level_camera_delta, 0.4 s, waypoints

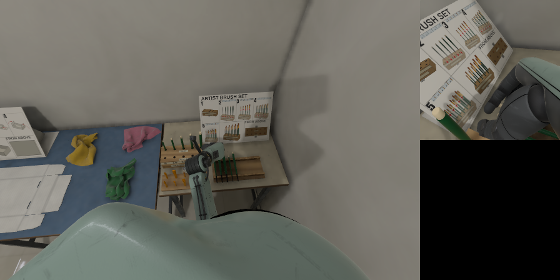R -6 761 509, -30 69 66, 95 14 29, 3, tips 20 40 148, 21 72 150, 8 52 89, -13 48 79. Base. Head 40 54. Camera 1677, 0 81 58, 100 0 0

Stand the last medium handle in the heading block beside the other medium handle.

R531500494466494500501t500499501i500502501m500500500r500500500 B500500500 E499500
